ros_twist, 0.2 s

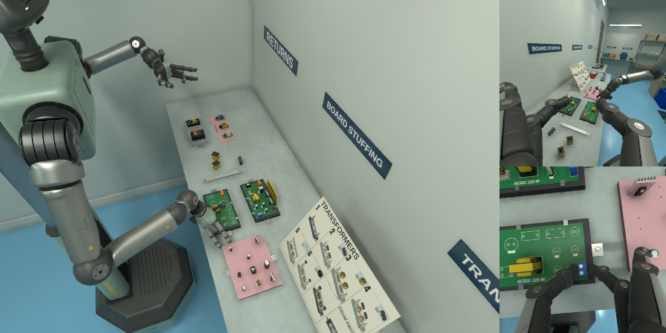R 445 -215 35, 41 -2 -91, -2 -100 1, 10, tips 0 -15 145, 23 83 143, 0 13 147, -23 83 144. L 429 293 410, 33 -94 -9, -94 -33 -1, 39, tips 0 29 145, 23 -99 132, 0 -28 146, -23 -99 132. Base. Camera 346 -901 1125, 22 64 -73, 94 -33 0

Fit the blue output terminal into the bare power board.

right_twist: {linear: {x: 0.000, y: 0.000, z: 0.000}, angular: {x: 0.00, y: 0.00, z: 0.00}}
right_gripper: {position: 0.012}
right_thumb: {thumb_x: 0.000, thumb_y: -0.006, thumb_z: 0.001}
right_index: {index_x: 0.000, index_y: 0.000, index_z: 0.000}
right_middle: {middle_x: 0.000, middle_y: 0.009, middle_z: 0.002}
right_ring: {ring_x: 0.000, ring_y: -0.009, ring_z: 0.005}
left_twist: {linear: {x: 0.000, y: 0.000, z: 0.000}, angular: {x: 0.00, y: 0.00, z: 0.00}}
left_gripper: {position: 0.039}
left_thumb: {thumb_x: 0.000, thumb_y: 0.000, thumb_z: 0.000}
left_index: {index_x: 0.000, index_y: 0.000, index_z: 0.000}
left_middle: {middle_x: 0.000, middle_y: 0.000, middle_z: 0.000}
left_ring: {ring_x: 0.000, ring_y: 0.000, ring_z: 0.000}
cmd_vel: {linear: {x: 0.000, y: 0.000}, angular: {z: 0.00}}
